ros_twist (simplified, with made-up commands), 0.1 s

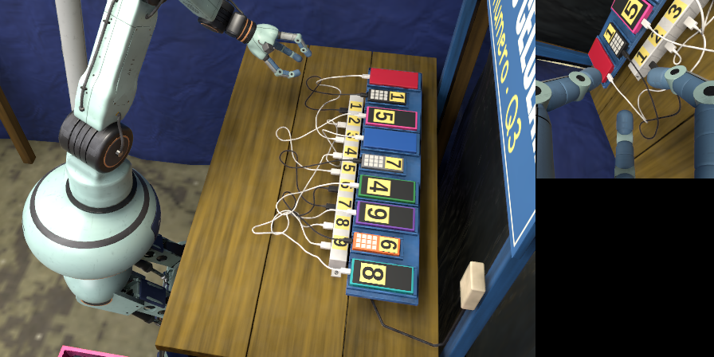R 474 263 216, 82 -23 -52, -50 13 -85, 48, tips 0 -32 146, 28 16 147, -28 16 147. Base. Camera 223 -912 1232, 8 61 -78, 99 -15 -1

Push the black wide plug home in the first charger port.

twist: {linear: {x: -0.006, y: 0.000, z: 0.007}, angular: {x: 0.00, y: 0.00, z: 0.00}}
gripper: {position: 0.051}
thumb: {thumb_x: 0.000, thumb_y: 0.000, thumb_z: 0.000}
index: {index_x: 0.000, index_y: 0.000, index_z: 0.000}
middle: {middle_x: 0.000, middle_y: 0.000, middle_z: 0.000}
cmd_vel: {linear: {x: 0.000, y: 0.000}, angular: {z: 0.00}}
